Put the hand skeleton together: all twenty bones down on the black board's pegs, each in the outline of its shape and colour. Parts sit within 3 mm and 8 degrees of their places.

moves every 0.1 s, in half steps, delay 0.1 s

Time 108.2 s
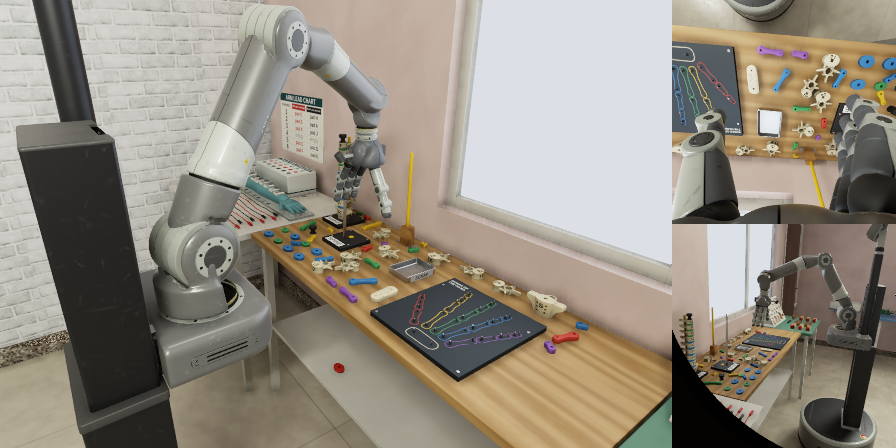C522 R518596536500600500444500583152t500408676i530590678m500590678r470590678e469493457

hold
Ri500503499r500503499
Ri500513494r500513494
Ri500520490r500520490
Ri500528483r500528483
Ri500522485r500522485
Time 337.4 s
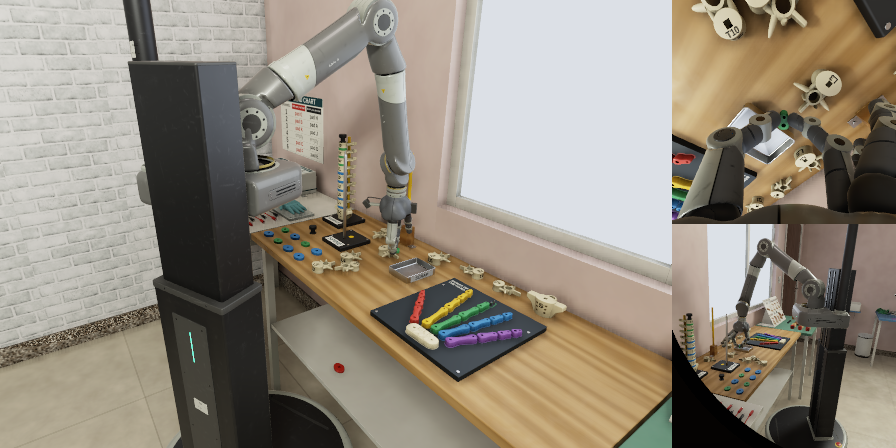C522 R547643559503600506548493588008t500484676i530613666m500515678r470614666e519481532

R557500395499586499500
R564500402499586499500
R569500405500586500500
R575500405500588500500
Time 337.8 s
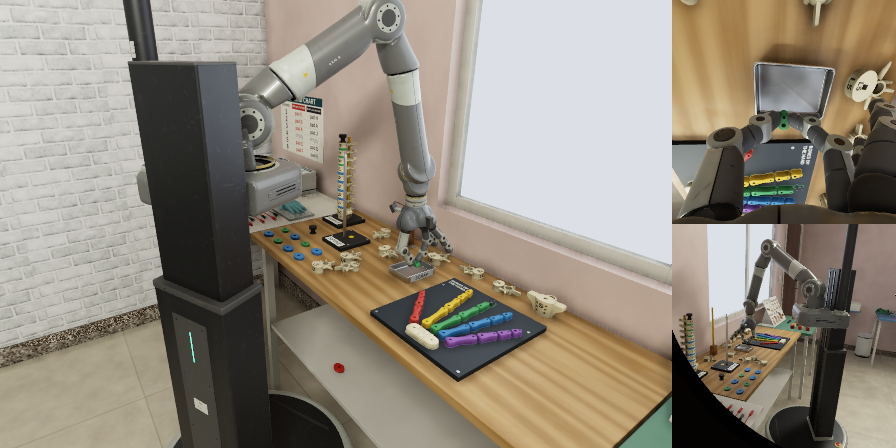C522 R561643537506600503592494539008t500484676i530613666m500515678r470614666e523482523

R581500408500588500500
R583500414499586499500
R590500415499586499500
R596500418499586499500
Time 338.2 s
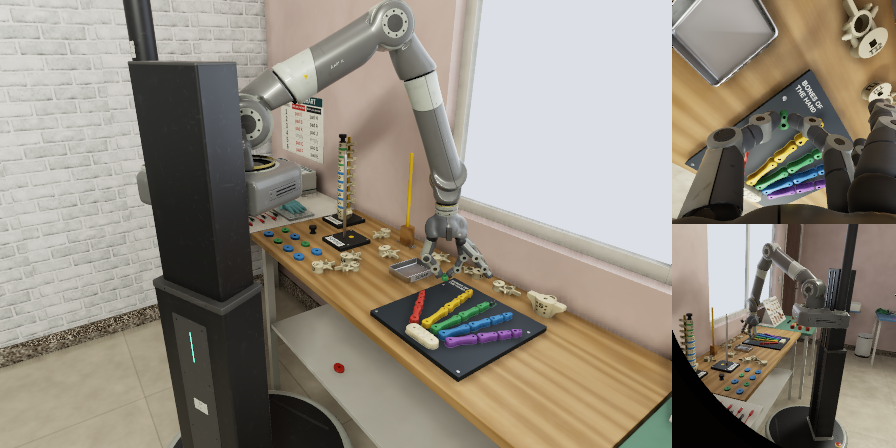C522 R579643517506600498596494473008t500484676i530613666m500515678r470614666e528487519

R599500421499586499500
R589508433499578499500
R576516446500566497500
R552518465500546497500
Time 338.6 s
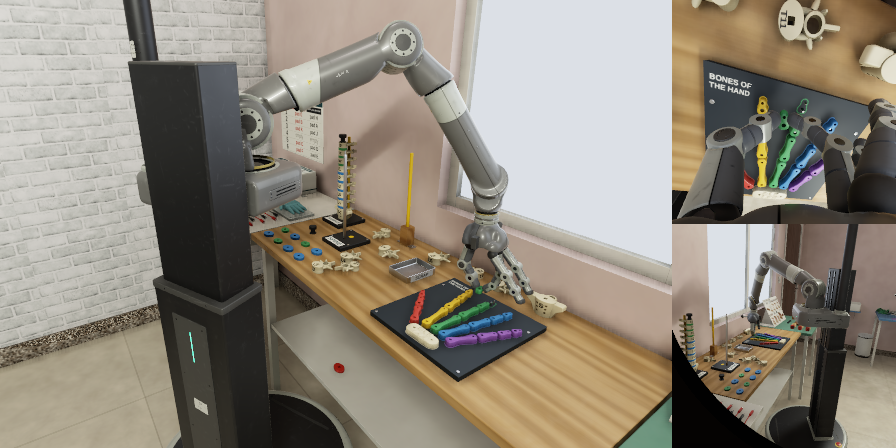C522 R597644503504600495568494427008t500484676i530613666m500515678r470614666e532497520

R527514482499524499500
R510508493499508499500
hold
hold
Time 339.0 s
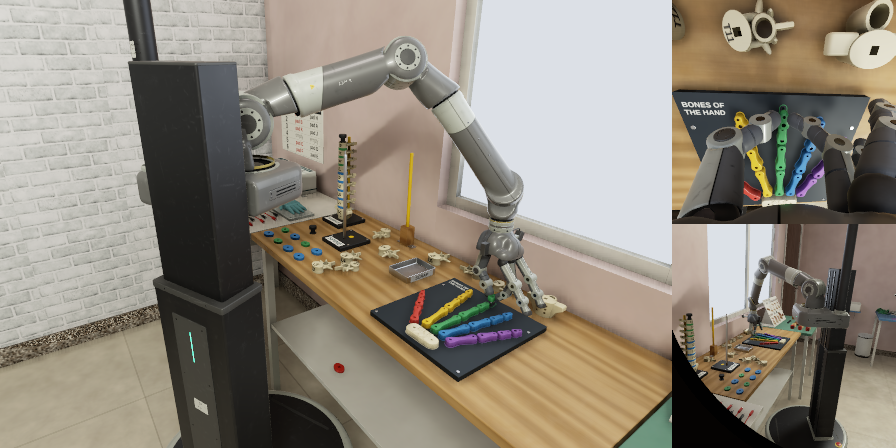C522 R603647499503600494554493416008t500484676i530613666m500515678r470614666e536505520

hold
R499504501501502499500
R499508501
R500512500
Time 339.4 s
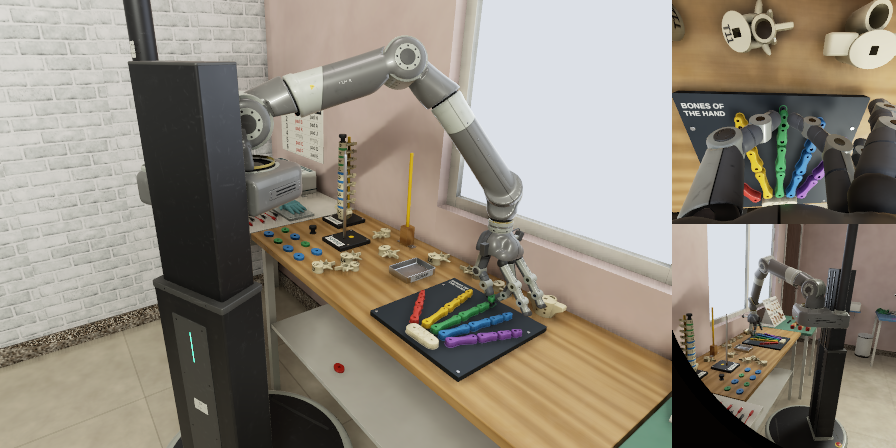C522 R603648499504600495554493416008t500484676i530613666m500515678r470614666e536505519

R500512500
R500512500
R500510500
hold
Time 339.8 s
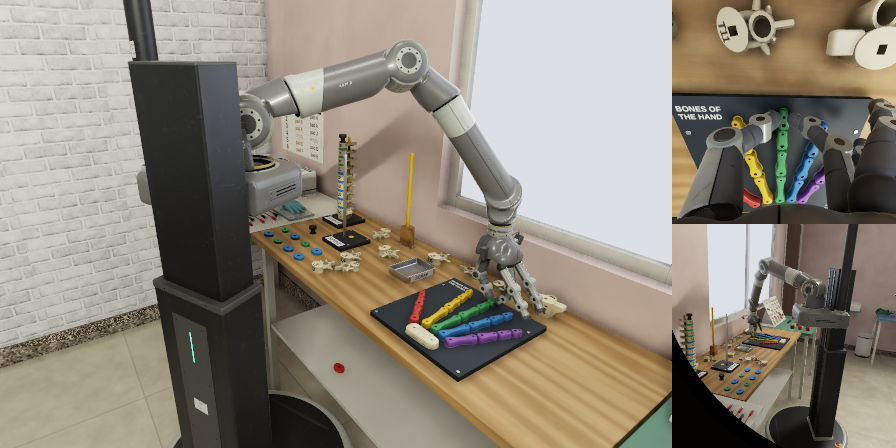C522 R603650499504600495554493416008t500484676i530613666m500515678r470614666e536507519

hold
hold
Rm500497499
R500498500t500501500m500499500
Rt500499500m500501500
